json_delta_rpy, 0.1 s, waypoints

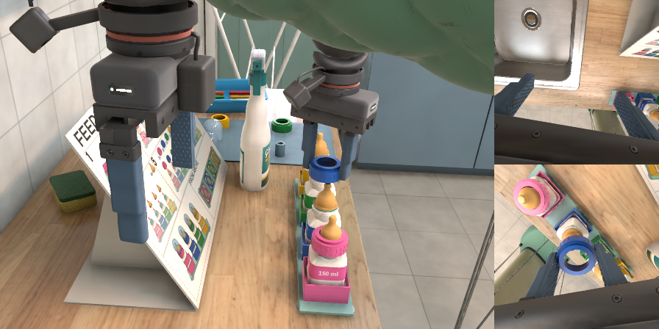R 501 200 1074, 1 0 -100, 93 -36 1, 48. L 633 527 1208, 0 0 -100, 0 -100 0, 110. Base. Camera 492 874 1430, 17 -86 -48, -98 -20 2

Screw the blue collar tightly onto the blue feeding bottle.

{"right": {"position": {"x": -7.1, "y": 2.6, "z": -4.1}, "rotation": {"roll": 0.1, "pitch": 0.6, "yaw": 0.9}, "grip": 0.36}, "left": {"position": {"x": 0.9, "y": -0.1, "z": -0.5}, "rotation": {"roll": 0.1, "pitch": 0.0, "yaw": 0.0}}}
